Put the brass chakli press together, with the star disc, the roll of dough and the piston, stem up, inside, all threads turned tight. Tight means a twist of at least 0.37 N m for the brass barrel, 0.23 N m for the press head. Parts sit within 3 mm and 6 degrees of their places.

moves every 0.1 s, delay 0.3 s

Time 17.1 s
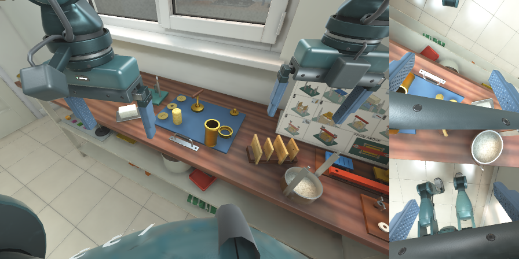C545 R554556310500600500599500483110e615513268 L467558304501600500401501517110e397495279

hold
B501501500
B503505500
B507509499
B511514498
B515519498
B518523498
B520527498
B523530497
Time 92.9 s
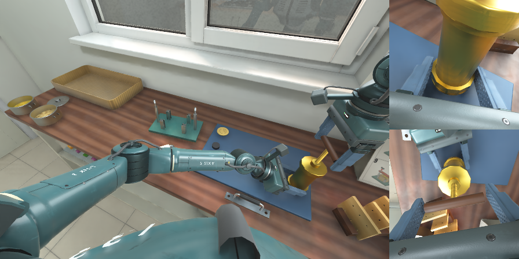C545 R583586313500600500514500599089e628523252 L585628313590543492491500400060e463588305

R488500492
R492500486
R499500484500498500500
R516500489500490500500
R532500495500480500500
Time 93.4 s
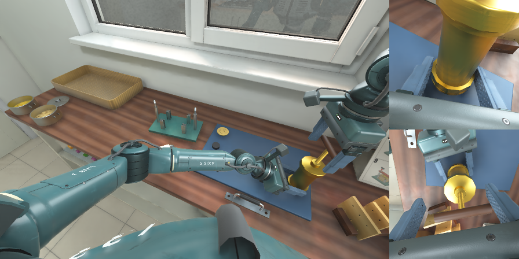C545 R578586310499600501514500599089e628523253 L585628313590543492491500400060e463588305

R539500492500475500500
R535501484500474500500e511512468
R523501477500474499500e509510469
R512500475500474499500
R499500478500474500500
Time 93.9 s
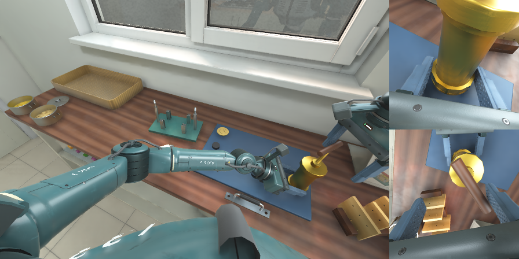C545 R592586304499600500481499598089e633528240 L585628313590543492491501400060e463588305

R489500485500475500500
R482500497500474500500
R481500510500474500500
R484500523500474500500
R491501532500475500500e490486532
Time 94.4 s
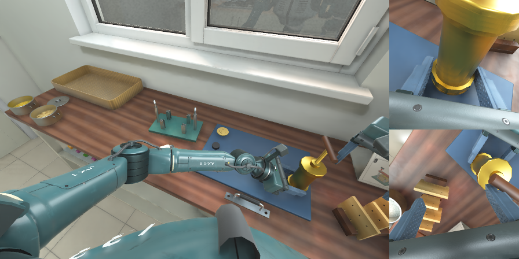C545 R591587296500600500439500580089e635531234 L585629313590542492491500400060e463588305

R503501537500475500500
R515500537500475500500
R525500532501474500500
R531501523501474500500
R532501509501474500500
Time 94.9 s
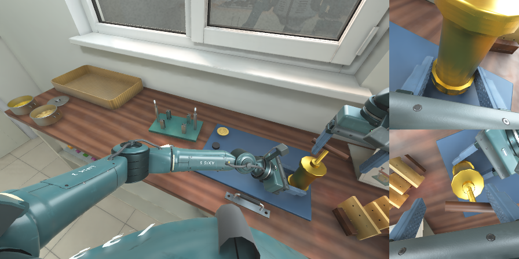C545 R589587311499600499410500544089e631526248 L585628313590543492491500400060e463587306

R529500498501475499500
R519500489501474499500
R506501483500474500500
R492501483500474500500
R481500487500474500500e500497497
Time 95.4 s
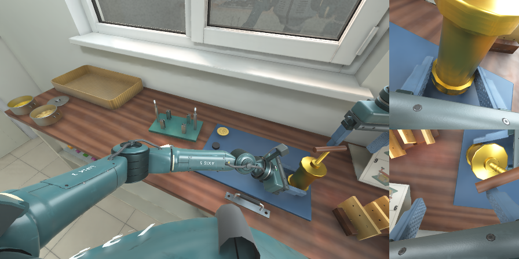C545 R602587315500600500400500499089e632529245 L585628313590543492491501400060e463588305

R471500497500474500500
R468500505500476500500
R473500501500485500500
R481500493
R485500493
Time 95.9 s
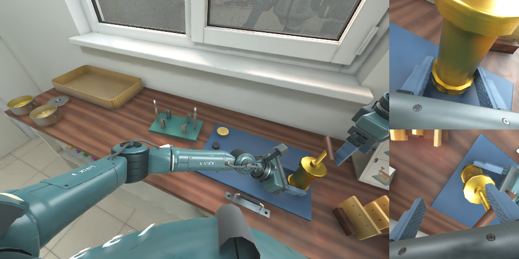C545 R593587311500600500411500454088e632528246 L585628313590542492491500400060e463588305

R486500500
R488500508
R492500511
R496500508
R499500503
